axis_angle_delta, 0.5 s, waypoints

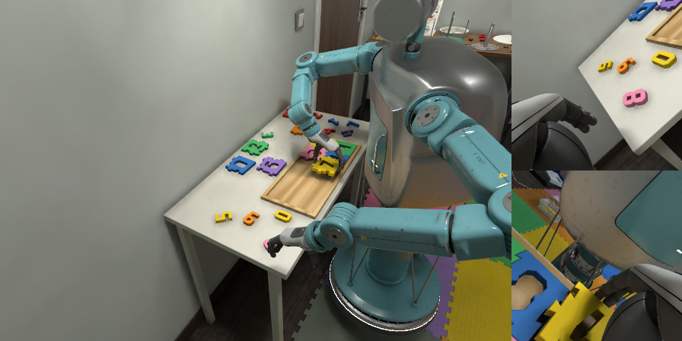R 277 -95 51, -1 1 -100, -88 47 2, 82, tips 15 0 125, 21 96 126, 4 97 125. L 409 381 104, 0 1 -100, -88 48 0, 96, tips 15 12 123, 21 -106 124, 4 -106 125. Base. Camera 430 874 766, 10 -79 -61, -100 -7 -7

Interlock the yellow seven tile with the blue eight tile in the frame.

right position: 0.0 0.1 -1.3; rotation: -0.60 0.00 -0.80 1.7; gripper: 7.9; thumb: 0.0 0.2 0.0; index: 0.0 -0.2 0.0; middle: -0.1 0.0 0.0
left position: 0.0 0.0 0.0
base: 0.0 0.0 0.0
